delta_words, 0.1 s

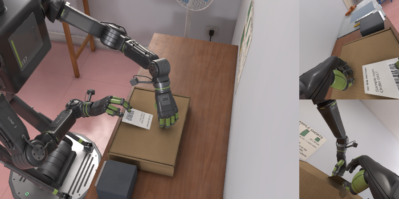R -90 938 803, 91 33 -24, 32 -94 -9, 31, tips 15 22 124, 24 69 125, 7 69 125, -10 40 66, -21 39 59. L 48 965 772, -1 100 5, -27 -5 96, 11, tips 16 -34 124, 21 -60 126, 4 -60 125, -13 -60 122, -28 -62 109. Base. Camera 1041, 0 73 68, 100 0 0

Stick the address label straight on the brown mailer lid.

R left 12 up 10 near 3 open 5t500497500i500502500m500502500r500500500l500500499 L down 2 away 1 tipaway 0 open 1t500500500i500498501m500501500r500500500l500500500 B500500500
